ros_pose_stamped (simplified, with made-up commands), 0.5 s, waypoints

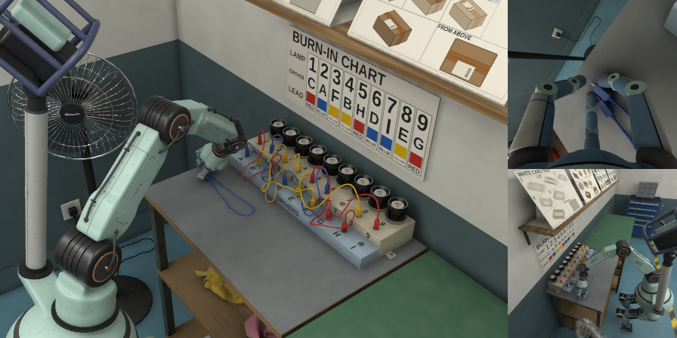R 493 317 18, -8 59 -80, 10 -80 -59, 21, tips 0 -19 147, 16 8 146, -16 8 146. Base. Camera -354 -1086 1161, 49 65 -57, 80 -60 0
pose: {position: {x: 0.4925, y: 0.3173, z: 0.0179}, orientation: {x: -0.948, y: -0.058, z: 0.021, w: 0.312}}
gripper: {position: 0.0209}
thumb: {thumb_x: 0.0000, thumb_y: -0.0192, thumb_z: 0.1469}
index: {index_x: 0.0162, index_y: 0.0077, index_z: 0.1459}
middle: {middle_x: -0.0164, middle_y: 0.0076, middle_z: 0.1461}
base: {forward: 0.0000, left: 0.0000, turn_left: 0.000}

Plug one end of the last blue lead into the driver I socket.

pose: {position: {x: 0.4940, y: 0.3006, z: 0.0134}, orientation: {x: -0.939, y: -0.056, z: 0.026, w: 0.338}}
gripper: {position: 0.0215}
thumb: {thumb_x: 0.0000, thumb_y: -0.0180, thumb_z: 0.1462}
index: {index_x: 0.0152, index_y: 0.0107, index_z: 0.1475}
middle: {middle_x: -0.0159, middle_y: 0.0106, middle_z: 0.1471}
base: {forward: 0.0004, left: -0.0002, turn_left: -0.001}
